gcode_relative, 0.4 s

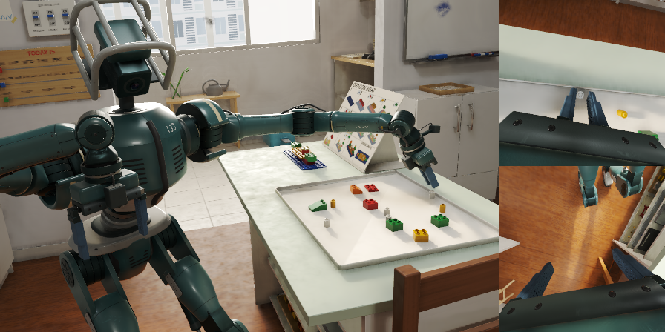R 343 -237 182, 0 0 -100, 0 100 0, 110. L 515 684 56, 29 37 -88, 80 -60 0, 21. Base. Camera 1091 -579 558, -70 65 -31, 69 72 -7

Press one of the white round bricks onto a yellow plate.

T2 G91 G1 X-0.2 Y1.1 Z-25.5
